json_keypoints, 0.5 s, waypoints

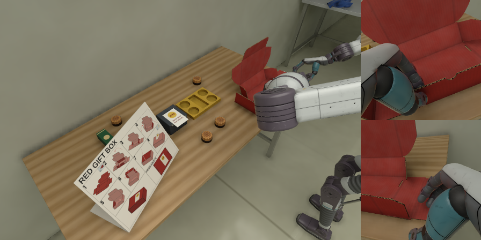R 540 -225 820, 3 64 -77, 100 -4 1, 57, tips 21 19 153, 30 97 154, 6 97 154. L 554 77 838, 0 -27 -96, -100 4 -1, 0, tips 22 -51 151, 28 -67 153, 6 -68 152. Base. Camera 189 1099 1697, 52 -46 -72, -69 -72 -4
{"right": {"points": [536.5, -302.0, 911.6, 501.3, -223.4, 819.5, 578.7, -226.4, 819.9], "thumb": [20.9, 19.2, 153.3], "index": [29.8, 96.9, 154.4], "middle": [5.8, 97.1, 154.4]}, "left": {"points": [553.6, 108.8, 953.6, 544.0, 77.2, 837.8, 564.0, 76.5, 838.0], "thumb": [21.6, -50.8, 151.2], "index": [27.7, -67.5, 152.6], "middle": [6.4, -68.2, 152.0]}, "base": [0.0, 0.0, 0.000]}

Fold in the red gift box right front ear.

{"right": {"points": [540.0, -301.8, 909.9, 504.0, -222.9, 818.3, 581.4, -226.1, 817.9], "thumb": [21.0, 19.1, 153.3], "index": [29.9, 96.3, 154.5]}, "left": {"points": [555.7, 108.9, 940.9, 545.1, 78.0, 825.0, 565.1, 77.3, 825.1], "thumb": [25.7, -77.8, 139.0], "index": [28.7, -49.5, 144.7], "middle": [6.7, -62.2, 149.2]}}
